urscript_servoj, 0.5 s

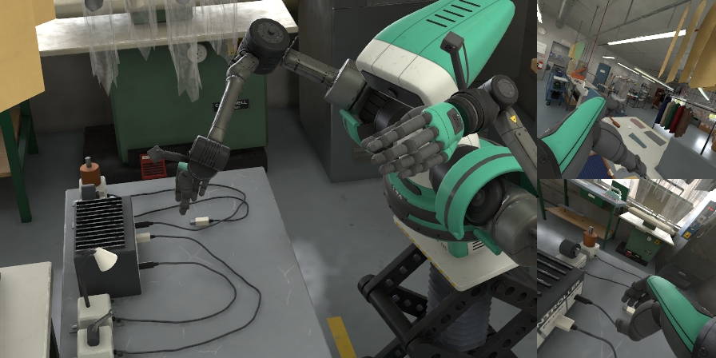R joints 135 31 -126 99 -89 105 -18, 533 -235 96, 21 -11 -97, -21 -98 7, 30, tips 15 24 124, 21 69 125, 4 69 125, -13 70 121, -27 72 109. L joints 46 91 34 131 62 -89 104, 393 360 502, 92 -19 -34, -33 -85 -41, 96, tips 15 12 123, 21 -106 124, 4 -106 125, -13 -107 122, -28 -104 102. Torso joints 185. Base. Camera 880 1283 1076, -29 -81 -51, -93 35 -3
servoj([2.3632, 0.5336, -2.1978, 1.7298, -1.5543, 1.8293, -0.3169]) # right
rq_move(175) # right
set_thumb([0.015, 0.024, 0.124]) # right
set_index([0.021, 0.069, 0.125]) # right
set_middle([0.004, 0.069, 0.125]) # right
set_ring([-0.013, 0.070, 0.121]) # right
set_little([-0.027, 0.072, 0.109]) # right
servoj([0.8004, 1.5865, 0.5880, 2.2903, 1.0745, -1.5566, 1.8210]) # left
rq_move(0) # left
set_thumb([0.015, 0.012, 0.123]) # left
set_index([0.021, -0.106, 0.124]) # left
set_middle([0.004, -0.106, 0.125]) # left
set_ring([-0.013, -0.107, 0.122]) # left
set_little([-0.028, -0.104, 0.102]) # left
set_torso([0.185])
set_base([0.000, 0.000, 0.0000])

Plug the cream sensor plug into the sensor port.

servoj([2.4669, 0.7448, -2.2869, 2.1455, -1.6363, 1.8122, -0.0413]) # right
set_index([0.021, 0.068, 0.125]) # right
set_ring([-0.012, 0.070, 0.121]) # right
set_little([-0.027, 0.071, 0.109]) # right
servoj([0.7999, 1.5876, 0.5875, 2.2887, 1.0742, -1.5562, 1.8209]) # left
set_base([0.000, 0.000, -0.0003])
